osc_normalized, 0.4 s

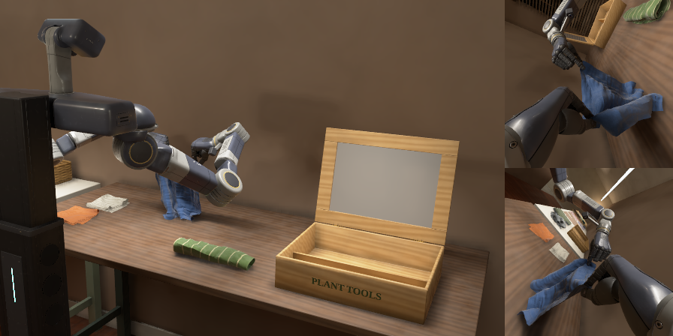R 592 -75 1053, 27 42 -87, -8 91 42, 0, tips 15 38 126, 17 52 126, 6 45 63, -10 43 56, -22 42 51. L 627 96 1033, 48 -17 -86, 0 98 -19, 0, tips 14 -39 126, 16 -52 126, 6 -44 63, -10 -43 57, -22 -42 51. Base. Camera -1009 -1137 1538, 86 44 -25, 46 -89 2

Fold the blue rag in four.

[-0.132, 0.048, 0.171, 0.003, -0.081, -0.074, 1.00, 0.000, 0.000, 0.000, 0.000, 0.000, 0.000, 0.000, 0.000, 0.000, 0.000, 0.000, 0.000, 0.000, 0.000, 0.000, -0.172, 0.060, 0.183, -0.061, -0.014, 0.021, 1.00, 0.000, 0.000, 0.000, 0.000, 0.000, 0.000, 0.000, 0.000, 0.000, 0.000, 0.000, 0.000, 0.000, 0.000, 0.000, 0.000, 0.000, 0.000]
